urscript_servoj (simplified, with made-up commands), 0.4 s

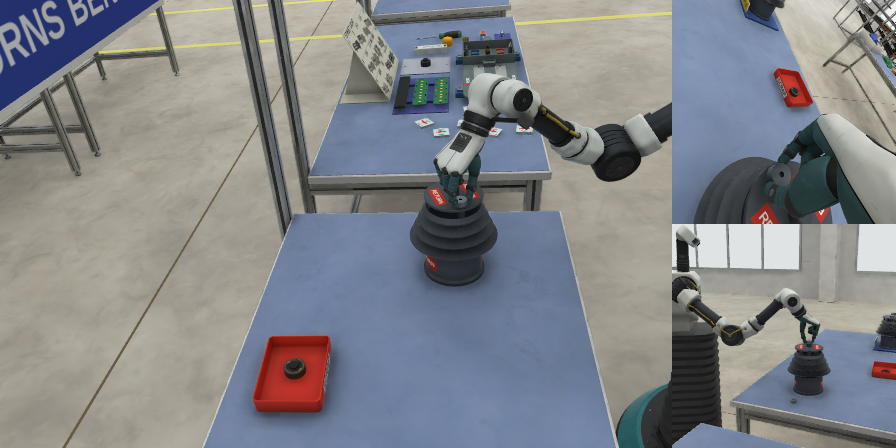R joints 48 22 86 33 -96 -15, 608 -340 223, 1 0 -100, 95 31 1, 13, tips 18 27 125, 15 65 126, 7 45 63, -10 43 56, -22 42 51. Torso joints 348. Base. Camera 1152 620 923, -22 -80 -56, -93 34 -12
servoj([0.8384, 0.3836, 1.5017, 0.5697, -1.6842, -0.2626])
rq_move(220)
set_thumb([0.018, 0.027, 0.125])
set_index([0.015, 0.065, 0.126])
set_middle([0.007, 0.045, 0.063])
set_ring([-0.010, 0.043, 0.056])
set_little([-0.022, 0.042, 0.051])
set_torso([0.348])
set_base([0.000, 0.000, 0.0000])

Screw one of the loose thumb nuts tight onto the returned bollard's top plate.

servoj([0.8582, 0.4089, 1.4642, 0.6573, -1.7004, -0.3634])
rq_move(188)
set_thumb([0.016, 0.020, 0.125])
set_index([0.015, 0.075, 0.125])
set_middle([0.007, 0.045, 0.069])
set_ring([-0.010, 0.041, 0.062])
set_little([-0.021, 0.039, 0.056])
